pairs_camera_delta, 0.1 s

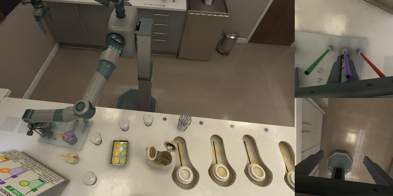R -748 -539 1310, -1 55 83, 9 -83 55, 128. L -705 253 1228, -3 56 83, -100 4 -7, 13. Base. Camera 1202, 1 -55 -83

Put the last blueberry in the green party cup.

R: position x=-1 y=+1 z=+0 | L: position x=+2 y=-4 z=-5 rotation rx=+0.4 ry=+1.1 rz=-0.7 grip=-2 | base forward=+0 left=+0 turn_left=+0.0
